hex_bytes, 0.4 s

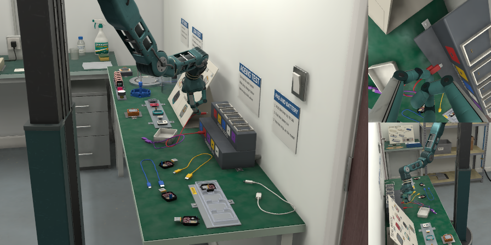R 67 654 1875, 23 97 -6, 59 -18 -78, 7, tips 0 -8 146, -18 -11 99, -6 3 147. Base. Camera 775, 0 35 94, 100 -1 0

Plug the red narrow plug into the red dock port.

89B8278647F27EC81BF54800800800800800800800800800800800800
